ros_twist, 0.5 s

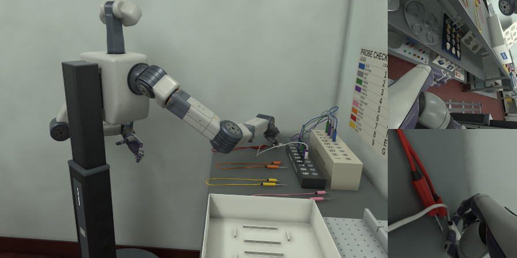R 684 -391 1, 53 -37 -77, 58 82 0, 1, tips 18 35 105, 19 58 107, 7 45 63, -10 43 56, -22 42 51. L 98 27 15, -83 -56 -4, -51 73 46, 96, tips 15 12 123, 21 -106 124, 4 -106 125, -13 -107 122, -28 -104 102. Base. Camera -656 -1246 591, 64 70 -31, 74 -67 1

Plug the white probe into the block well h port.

right_twist: {linear: {x: -0.010, y: -0.008, z: 0.084}, angular: {x: 0.05, y: -0.01, z: -0.07}}
right_gripper: {position: 0.000}
right_thumb: {thumb_x: 0.000, thumb_y: 0.000, thumb_z: 0.000}
right_index: {index_x: 0.000, index_y: 0.000, index_z: 0.000}
right_middle: {middle_x: 0.000, middle_y: 0.000, middle_z: 0.000}
right_ring: {ring_x: 0.000, ring_y: 0.000, ring_z: 0.000}
right_little: {little_x: 0.000, little_y: 0.000, little_z: 0.000}
left_twist: {linear: {x: 0.000, y: 0.000, z: 0.000}, angular: {x: 0.00, y: 0.00, z: 0.00}}
left_gripper: {position: 0.096}
left_thumb: {thumb_x: 0.000, thumb_y: 0.000, thumb_z: 0.000}
left_index: {index_x: 0.000, index_y: 0.000, index_z: 0.000}
left_middle: {middle_x: 0.000, middle_y: 0.000, middle_z: 0.000}
left_ring: {ring_x: 0.000, ring_y: 0.000, ring_z: 0.000}
left_little: {little_x: 0.000, little_y: 0.000, little_z: 0.000}
cmd_vel: {linear: {x: 0.000, y: 0.000}, angular: {z: 0.000}}
